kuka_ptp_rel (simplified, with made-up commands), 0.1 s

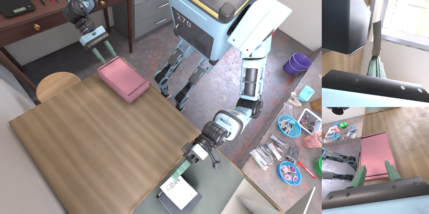R joints 95 56 -72 101 -60 63 -65, 488 -162 876, -10 76 -65, 99 13 0, 54. L joints 38 39 -3 108 15 -32 115, 634 406 899, 99 0 -16, 16 -1 99, 0. Torso joints 370. Base. Camera 741 332 1448, -40 -23 -89, -71 69 15

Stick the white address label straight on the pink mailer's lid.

L: GRIP(0.0)
